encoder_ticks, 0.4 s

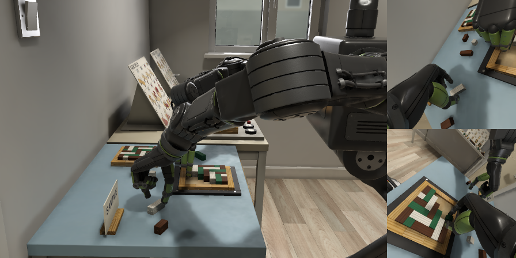R joints 78 30 -91 96 101 -53 -37, 428 1 30, -1 0 -100, -10 100 0, 5, tips 15 32 124, 16 58 126, 7 45 62, -11 42 56, -22 42 51. L joints 103 52 -123 114 -124 39 -126, 484 174 38, -1 0 -100, -89 45 1, 20, tips 15 -23 124, 15 -71 125, 6 -44 74, -10 -40 66, -21 -39 60. Torso joints 320. Base. Camera 318 911 419, 10 -95 -28, -99 -11 1
2939,2390,1011,3141,3194,1446,1626,5,15,32,124,16,58,126,7,45,62,-11,42,56,-22,42,51,3218,2635,652,3346,638,2491,620,20,15,-23,124,15,-71,125,6,-44,74,-10,-40,66,-21,-39,60,320,0,0,2048

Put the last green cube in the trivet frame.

2970,2362,990,3141,3162,1420,1678,13,15,26,124,16,62,126,7,45,62,-11,43,56,-22,42,51,3218,2635,652,3346,638,2491,619,20,15,-23,124,14,-71,125,6,-44,74,-10,-41,66,-21,-39,60,320,0,0,2048
